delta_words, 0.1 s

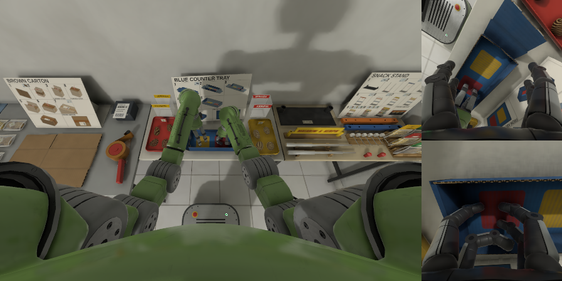R 85 809 432, 0 100 0, -100 0 0, 24, tips 18 -20 145, 18 19 145, -18 17 145, -18 22 97. L -84 709 431, 0 100 0, -58 0 82, 126, tips 19 73 147, 18 -74 147, -18 -74 147, -18 74 147. Base. Head 0 62. Camera 824, 0 88 47, 100 0 0

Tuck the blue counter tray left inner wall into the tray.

R right 1 down 11 near 3 tipaway 0 open 3t500500501i500502502m501499500r500500500 L left 15 up 3 ccw 17 close 16t500489500i500512500m500512500r500488500 B500500500
